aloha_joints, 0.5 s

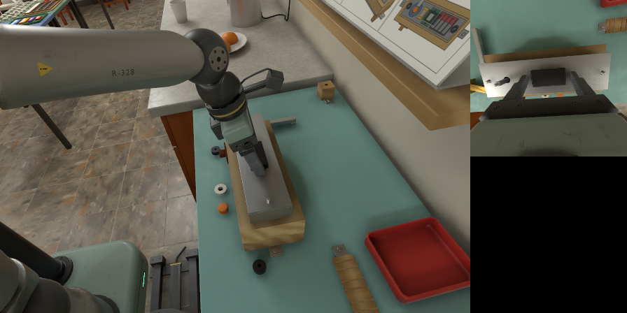R joints 9 7 43 106 -15 57 40, 462 212 132, 26 0 -96, 0 -100 0, 87. Torso joints 409. Camera 423 -174 524, 0 70 -71, 98 -13 -13
[0.160, 0.118, 0.744, 1.856, -0.265, 0.986, 0.696, 0.79, 0.409]

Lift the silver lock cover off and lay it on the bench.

[0.156, 0.123, 0.742, 1.852, -0.270, 0.994, 0.698, 0.49, 0.409]
